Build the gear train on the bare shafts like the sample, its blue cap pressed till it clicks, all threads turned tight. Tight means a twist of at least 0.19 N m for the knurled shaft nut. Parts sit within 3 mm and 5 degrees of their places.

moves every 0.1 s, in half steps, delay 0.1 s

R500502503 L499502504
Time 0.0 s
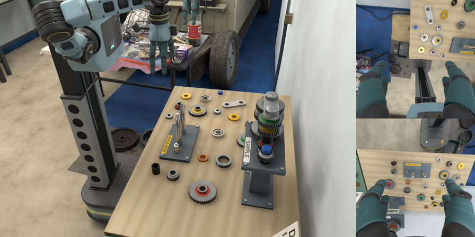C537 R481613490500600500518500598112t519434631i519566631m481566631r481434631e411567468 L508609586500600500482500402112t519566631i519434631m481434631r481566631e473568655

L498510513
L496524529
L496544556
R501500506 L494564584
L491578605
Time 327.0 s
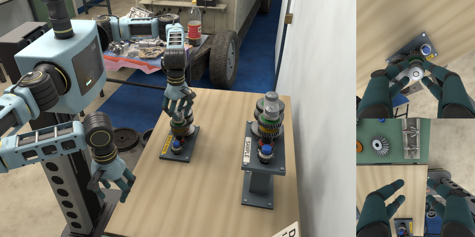C537 R448664394500600500403500523043t519470631i519529631m481530631r481470631e374611377 L492663483500600500431500427024t518521630i519480631m481479631r481520631e484610559

L498498503498352499500
L499498502498352499500
L499498502500352500500
L499498502500352500500
L498500503500352500500
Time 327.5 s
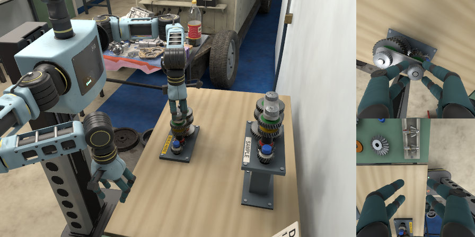C537 R448664394500600500403500523043t519470631i519529631m481530631r481470631e374611377 L492663483500600500525500403024t518521630i519480631m481479631r481520631e484610560

L498500503500352500500
Re504500498 L498500503500352500500e501494498
L499498502500352500500
L499498502500350500500
L499498502500350500500
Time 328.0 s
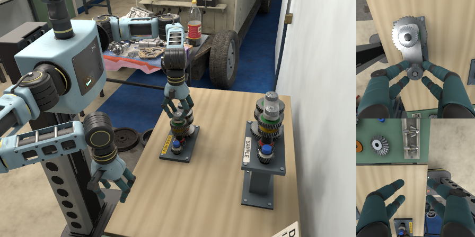C537 R448664394500600500403500523043t519470631i519529631m481530631r481470631e374611377 L492663483500600500592500460024t518521630i519480631m481479631r481520631e484610560

L498500503500352500500
L498500503500352500500
L498500503500352500500
L499498502500352500500
L499498502500360500500
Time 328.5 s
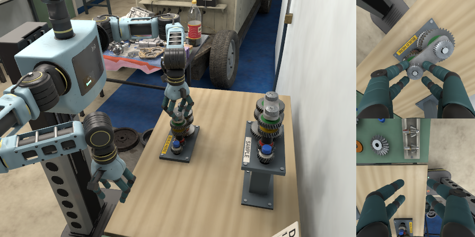C537 R448664394500600500403500523043t519470631i519529631m481530631r481470631e374611377 L492663483500600500576500565024t518521630i519480631m481479631r481520631e484610560

L499498502500396500500
hold
L498500503
hold
hold
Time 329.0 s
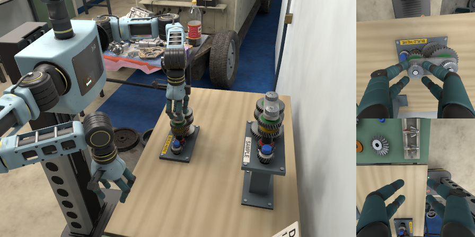C537 R448664394500600500403500523043t519470631i519529631m481530631r481470631e374611377 L492663483500600500531500595024t518521630i519480631m481479631r481520631e484610559

hold
L499500502500502500500t500496501i500505500m500504500r500495500
L499500502500504500500
L498500503500506500500t500496500i500505500m500504500
L498500503498514499500t500495500i500505500m500504500r500495500
L498500503498550499500t500494500i500501500m500504500r500495500
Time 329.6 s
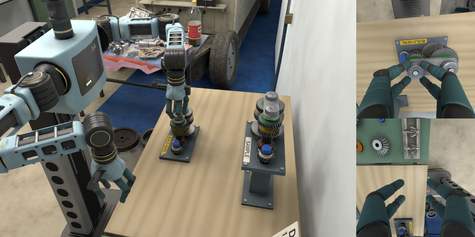C537 R448664394500600500403500523043t519470631i519529631m481530631r481470631e374611377 L492663483500600500532500595017t518517631i519484631m481483631r481516631e484610559

L499500502500592500500t500497500m500504500
L499500502500624500500t500501499i500500499m500504500r500495500
L499500502500640500500t500497499i500506498m500502499r500497499
L499498502500646500500t500493498i500512496m500507497r500491496
L498498503500648500500t500488496i500518493m500512494r500486493
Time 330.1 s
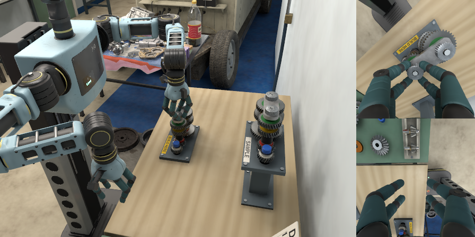C537 R448664394500600500403500523043t519470631i519529631m481530631r481470631e374611377 L492664483500600500584500554014t519514631i519484631m481487631r481512631e484610560

L498498503500648500500t500489495i500519492m500514494r500485493
L498498503500648500500t500490496
L498498503500648500500
L499496504500648500500
L499496504500650500500
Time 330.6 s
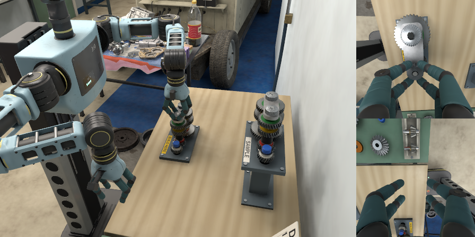C537 R448664394500600500403500523043t519470631i519529631m481530631r481470631e374611377 L491664483500600500594500467008t519510630i519486631m481489630r481510630e484610559

L499496504500650500500
L499496504498648499500
L501496506498648499500
L502496504498648499500
L502496504500648500500
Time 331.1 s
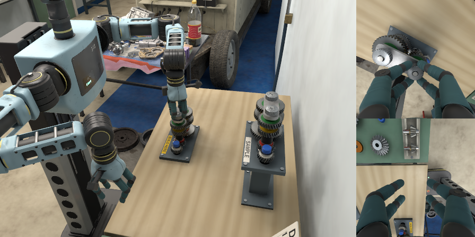C537 R448664394500600500403500523043t519470631i519529631m481530631r481470631e374611377 L491664483500600500512500401008t520510630i519486631m481489630r481510630e484611559

L502496504500648500500
L502496504500648500500
L502496504500648500500
L503496502500648500500
L503496502500648500500
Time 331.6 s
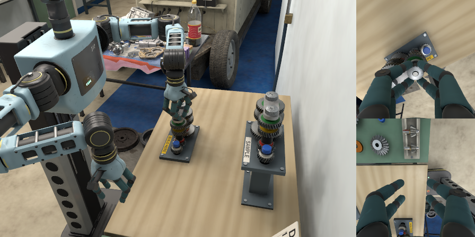C537 R448664394500600500403500523043t519470631i519529631m481530631r481470631e374611377 L491664483500600500422500437008t520511630i519487631m481490630r481510630e484611560

L502496501498648499500
L502496501498648499500
L502496501498648499500
L502496501500650500500
L502496501500650500500
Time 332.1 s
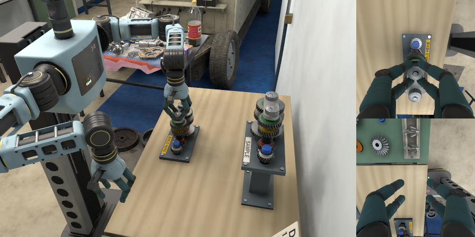C537 R448664395500600500403500523043t519470631i519529631m481530631r481470631e374611377 L491664483500600500405500532008t520511630i519487631m481490629r481510630e484611560

L500496500500648500500
L500496500500640500500t498491496i501516493m501510495r501486493
L499496502500604500500i501516493m501510495r501486493
Li501516493m501510495r501486493
Li501516493m501511495r501487494
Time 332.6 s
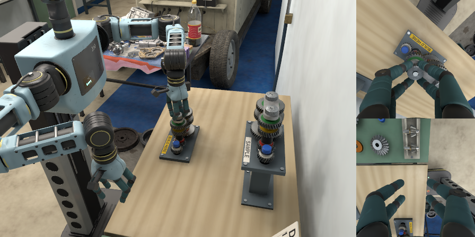C537 R448664394500600500403500523043t519470631i519529631m481530631r481470631e374611377 L491664483500600500467500594008t519511630i519487631m481490630r481510630e484611560

L499494502498508499500i501516493m501511495r501487494
Li501516493m501511495r501487494
Li501516493m501511495r501487494
Li502516493m502511495r502487494
L499496502500498500500t499495498i501508497m501506498r501493497
L499496502500496500500t500501500i500499500m500501500r500499500
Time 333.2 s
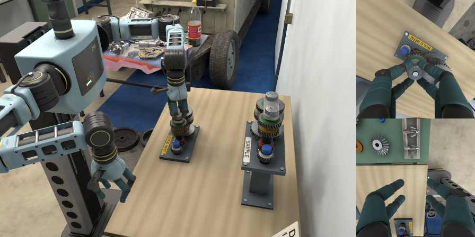C537 R448664394500600500403500523043t519470631i519529631m481530631r481470631e374611377 L491664483500600500473500596008t519511631i519487631m481490630r481510630e484611560

L499496502500494500500t500502500i500498500m500498500r500502500
L499496502500494500500t500504500i500496500m500496500r500504500
L499498502500470500500t499507500i500494500m500493500r500507500
L499498502500430500500t499507500i500493500m500491500r500509500
L498500503500392500500t499507500i500496500m500494501r500509500
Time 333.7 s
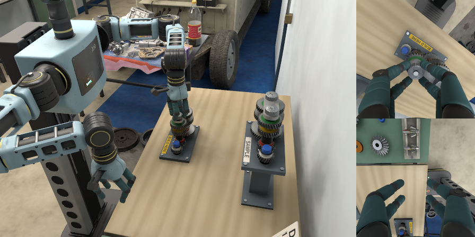C537 R448664394500600500403500523043t519470631i519529631m481530631r481470631e374611377 L492664483500600500464500593020t519517631i519482631m481484630r481515630e484611560

L498500503500370500500t500502500i500499500r500505500
L498500503500360500500i500501500r500501501
L499498502500356500500
L499498502501356498500t500499500e501494498
L499498502501356498500r500499500
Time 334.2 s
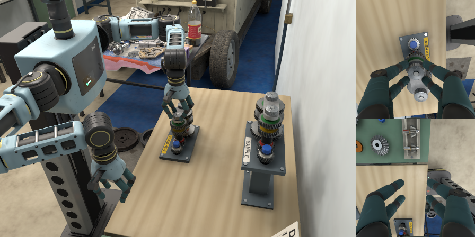C537 R448664394500600500403500523043t519470631i519529631m481530631r481470631e374611377 L492664483500600500405500531025t519521631i519479631m481480631r481521631e484611560

L498498503501356498500
L498500503498356499500
L498500503498356499500
L498500503498356499500
L498498503500356500500
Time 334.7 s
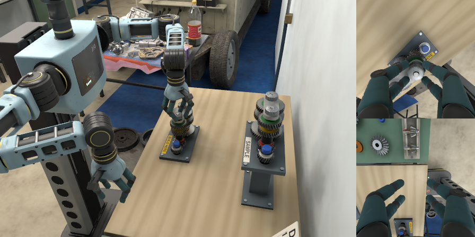C537 R448664394500600500403500523043t519470631i519529631m481530631r481470631e374611377 L492664483500600500421500438024t519520631i519480631m481480631r481520631e484611560

L499498502500356500500
L499498502500356500500
L499500502500356500500
L498500503500356500500
L498500503500356500500e501494498
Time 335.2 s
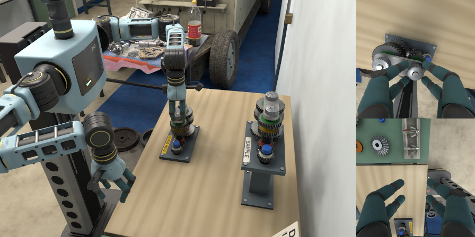C537 R448664394500600500403500523043t519470631i519529631m481530631r481470631e374611377 L492664483500600500507500400024t519520631i519480631m481480631r481520631e484611560

L498498503500356500500
L499498502500356500500
L499498502500356500500
L499498502500354500500
L498500503500354500500
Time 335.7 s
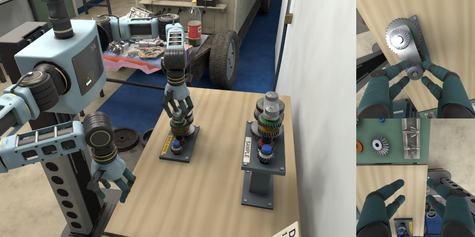C537 R448664394500600500403500523043t519470631i519529631m481530631r481470631e374611377 L492664483500600500587500451024t519520631i519480631m481480631r481520631e484610560

L498500503500356500500
L498500503500356500500
L499498502500356500500
L499498502500356500500
L499498502500356500500
